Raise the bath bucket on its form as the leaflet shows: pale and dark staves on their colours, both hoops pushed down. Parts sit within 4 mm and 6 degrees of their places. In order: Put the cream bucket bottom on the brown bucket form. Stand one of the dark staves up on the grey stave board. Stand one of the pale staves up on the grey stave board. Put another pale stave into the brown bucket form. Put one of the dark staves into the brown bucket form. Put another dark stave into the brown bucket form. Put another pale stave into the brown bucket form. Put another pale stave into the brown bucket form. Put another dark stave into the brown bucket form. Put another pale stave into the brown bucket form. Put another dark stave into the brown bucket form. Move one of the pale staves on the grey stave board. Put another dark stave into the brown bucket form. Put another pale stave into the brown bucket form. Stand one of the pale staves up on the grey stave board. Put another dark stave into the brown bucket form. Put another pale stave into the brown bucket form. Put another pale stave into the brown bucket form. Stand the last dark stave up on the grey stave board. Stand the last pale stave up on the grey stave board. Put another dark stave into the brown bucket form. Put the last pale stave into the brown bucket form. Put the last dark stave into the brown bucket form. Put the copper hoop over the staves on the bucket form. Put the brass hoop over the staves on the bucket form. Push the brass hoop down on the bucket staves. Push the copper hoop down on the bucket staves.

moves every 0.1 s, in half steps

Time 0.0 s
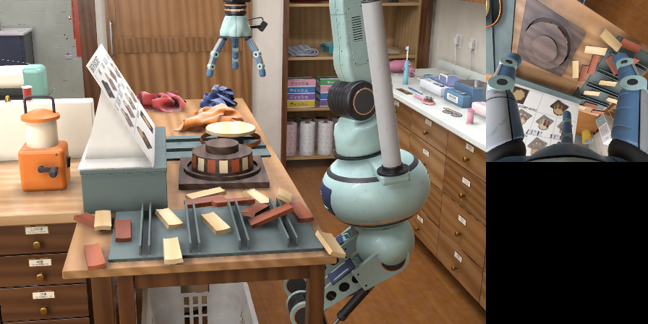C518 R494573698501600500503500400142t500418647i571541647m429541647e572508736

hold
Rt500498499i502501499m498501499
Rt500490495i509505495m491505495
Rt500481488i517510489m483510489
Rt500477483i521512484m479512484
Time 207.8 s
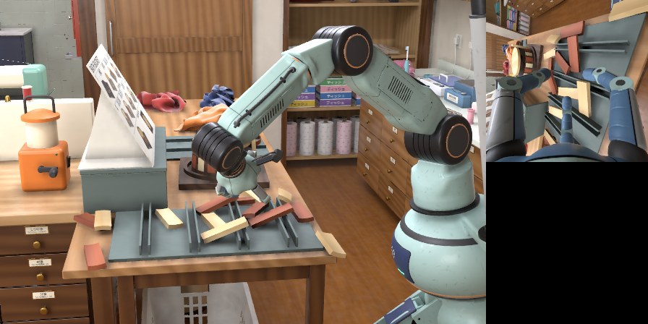C518 R504621590532559574474581447058t500463647i532518647m468519646e549546588

R490500551495572505500
R490500551495572505500
R490500553497574505500
R490500553497572505500
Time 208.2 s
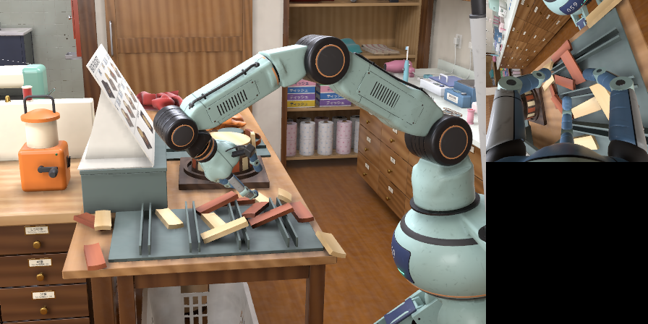C518 R502621601563563545446578467058t500463647i532518647m468519646e540551600

R492500553497572507500
R494500552497574507500
R494500552499574506500
R494500552502574508500
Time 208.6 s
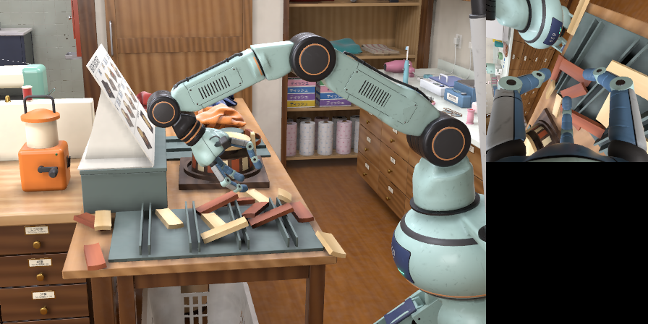C518 R501621611574567506433574500058t500463647i532518647m468519646e536551615

R494498552502572508500
R496498552501572506500
R496500552503574506500
R498500551503572507500
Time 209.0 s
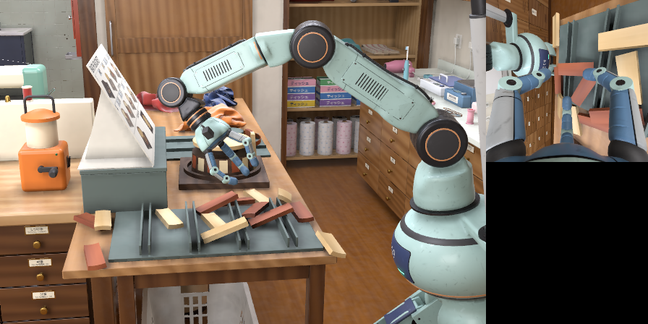C518 R500621621564570468441571538058t500463647i532518647m468519646e540546630

R497500549505572507500
R497502547505572505500
R499510545505572503500
R500518543507574503500
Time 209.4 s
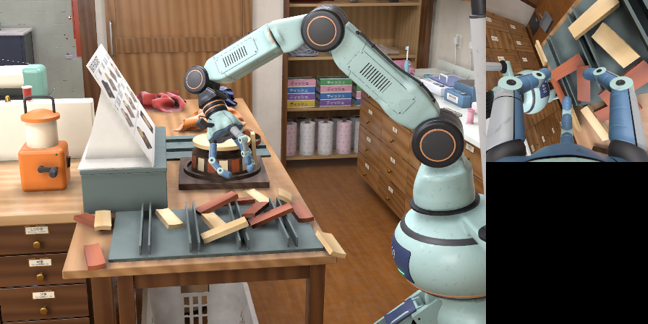C518 R498622630536574443468567567058t500463647i532518647m468518646e549537640

R500524541509574502500
R499524539509572502500
R499524539506572501500
R499524539506574499500
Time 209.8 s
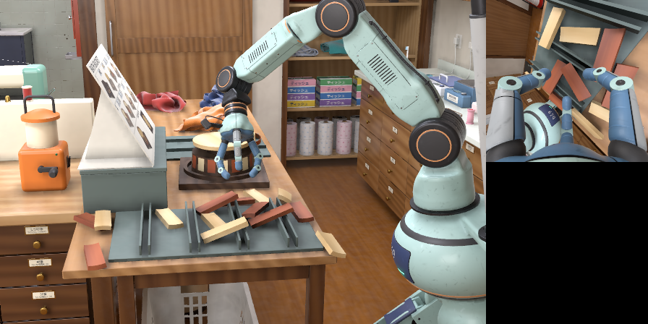C518 R497628639502577437509563577058t500463647i532518647m468518646e558529643

R499526537508574498500
R499526537508574498500
R499524535507572497500
R499526535507574495500
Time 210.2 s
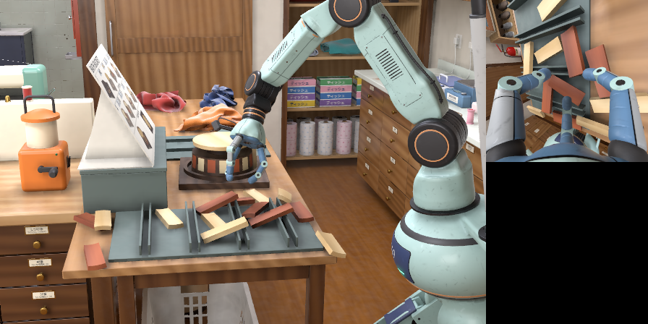C518 R496633647471580448550559563058t500463647i532518647m468519646e566524642

R498526533505574495500
R498524533505568495500
R498520523504548497500
R498516513502530498500
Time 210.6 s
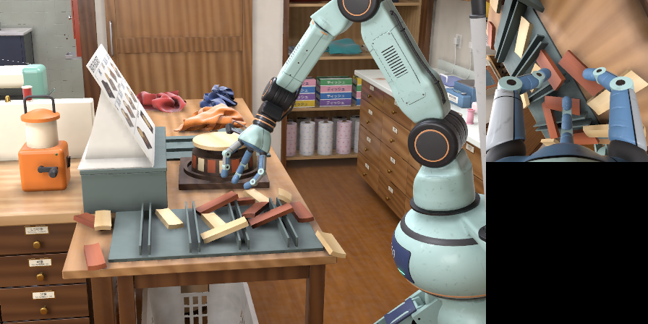C518 R495639654454583469576555534058t500463647i532518647m468519646e570521640

R499510504502514500500
R498506500502504500500
hold
R500502500
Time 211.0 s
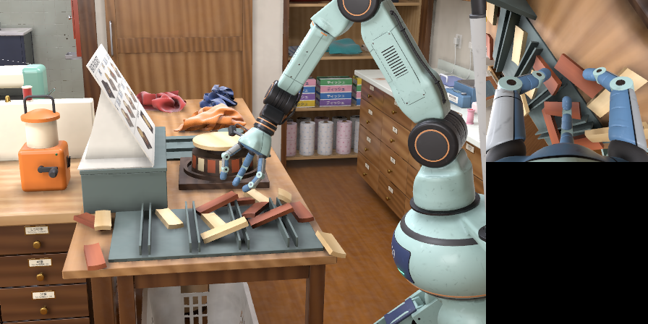C518 R495640655453584473579554529058t500463647i532518647m468519646e570521639

hold
hold
hold
R500494490494498513500t500501500m501500500
R500488478489498529500
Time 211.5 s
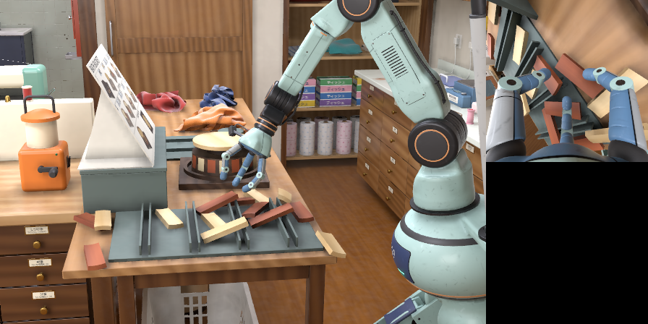C518 R495640654450582471577557529057t500463647i532518647m468519646e570521640

R502480467484498544500
R503476461480496555500
R501474463481496559500
R497478466482498556500
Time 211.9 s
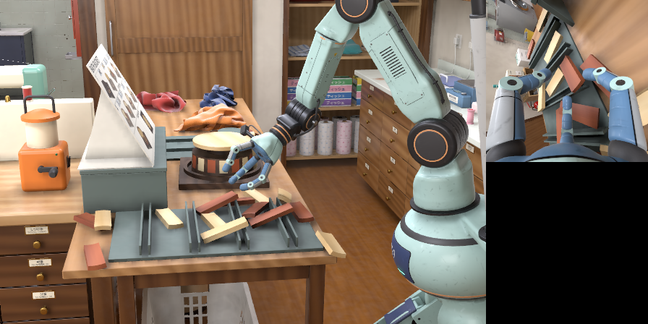C518 R494633645423550461545587520056t500464647i532518647m469519646e567524644

R497488476487500539500
R500500488492500520500
R501504496496498509500
R502504498
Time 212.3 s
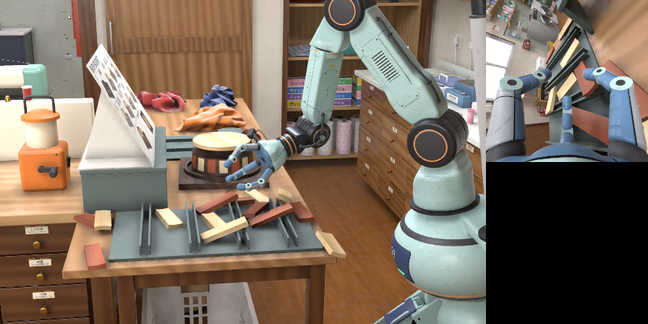C518 R494633643417536458532593516056t500464647i532518647m469519646e563527647

hold
R500502500
hold
R500500500
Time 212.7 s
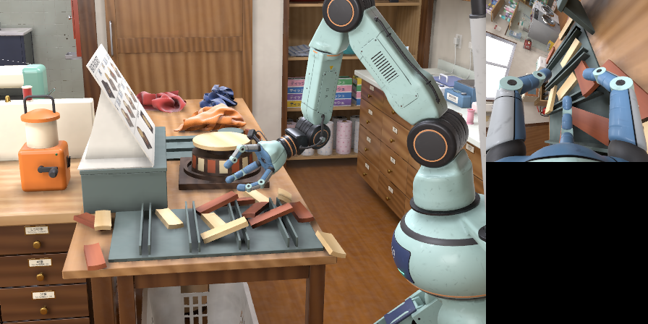C518 R494633643417536458532593516056t500464647i532518647m469519646e563527647

hold
hold
R498508502
R499518504
R499526504502502498500
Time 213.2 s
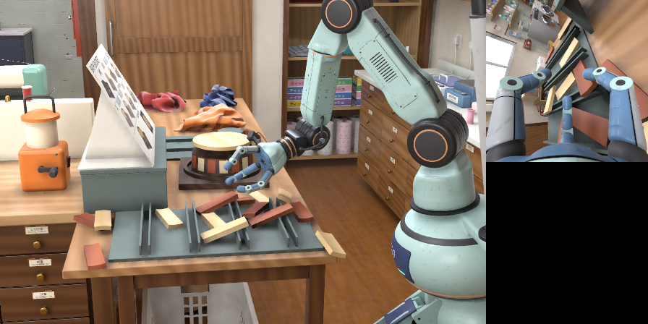C518 R494635643417536458532593516056t500464647i532518647m469519646e561529649

R499526504
R498518502
R498512502
R500506500
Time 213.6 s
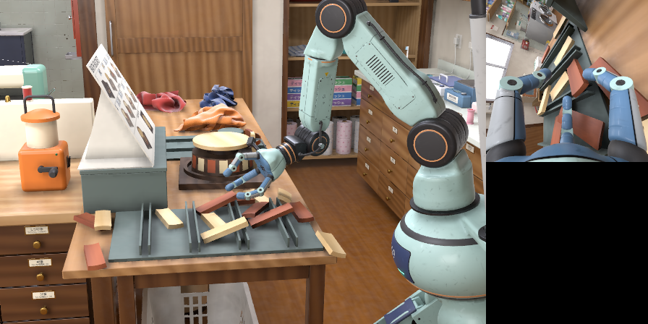C518 R494639644417537459533593517056t500464647i532518647m469519646e559532650

hold
hold
hold
R500502500
R500504500
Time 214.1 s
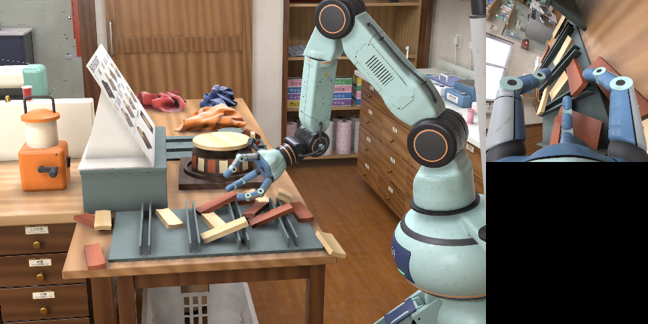C518 R494640644417537459533593517056t500464647i532518647m469519646e558532650

R500508500
R502510500
R502510500
R500508500
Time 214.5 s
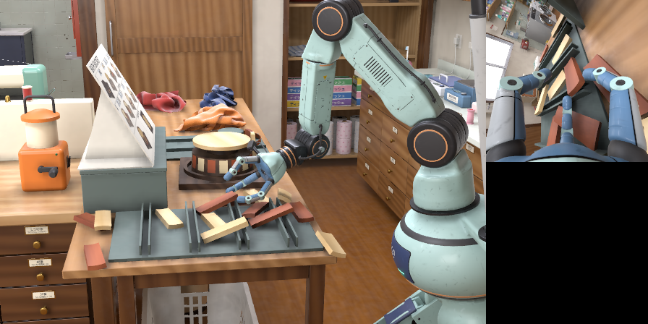C518 R494642644417537459533593517056t500464647i532518647m469519646e557533651

R500506500
R500506500
R500506502
R500506500
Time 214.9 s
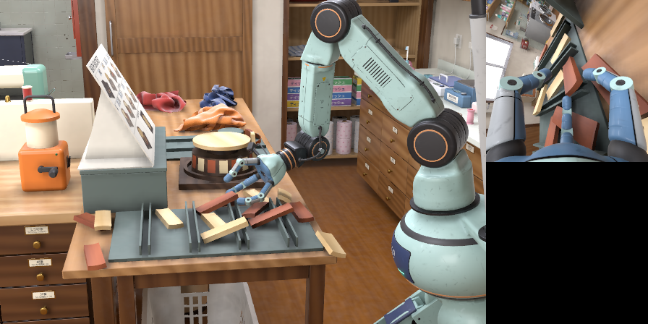C518 R494643644417537459533593517056t500464647i532518647m468518646e556534652

R500506500
R500500500
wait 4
Rm499501501
Rm499502501
hold
R500500500t500503500i498499500m502500500
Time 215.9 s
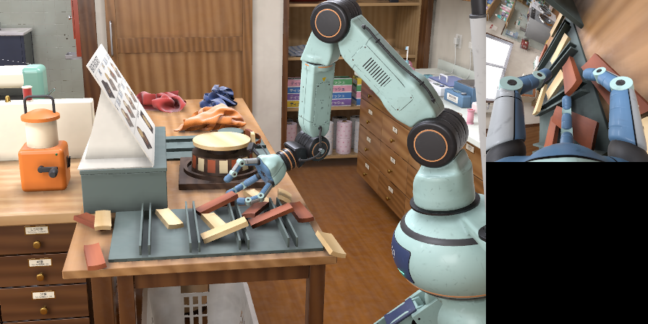C518 R494643644417537459533593517056t500464647i532518647m469517647e556534652

Rt500513500i490494500m511494500
Ri490494500
Rt500506500i490494500m509495500
Rt500501499i498499499m502499499
